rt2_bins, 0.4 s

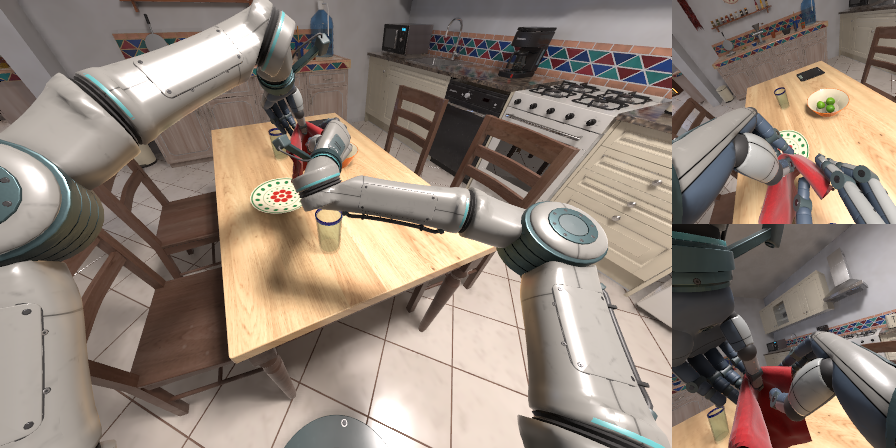R 669 21 327, 86 39 -32, 50 -71 50, 26, tips 15 28 121, 21 67 123, 4 69 122, -13 70 120, -28 71 108. L 690 61 337, 17 -31 -94, -88 -47 0, 0, tips 15 -38 123, 21 -52 120, 3 -49 124, -13 -48 119, -27 -49 106. Camera 133 -3 540, 73 -3 -69, -4 -100 0

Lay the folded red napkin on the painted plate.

0 128 128 128 128 128 128 198 128 130 129 128 127 128 128 126 128 128 126 128 128 127 128 128 128 128 128 128 128 255 128 128 128 128 128 128 128 128 128 128 128 128 128 128 128
